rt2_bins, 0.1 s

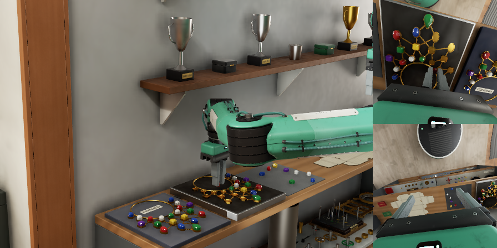R 402 -134 313, 0 0 -100, 0 100 0, 110. L 647 302 59, 0 0 -100, -4 100 0, 12. Camera -387 1483 671, 68 -68 -27, -71 -71 2

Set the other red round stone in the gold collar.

0 128 128 128 128 128 128 0 129 130 128 127 128 127 255
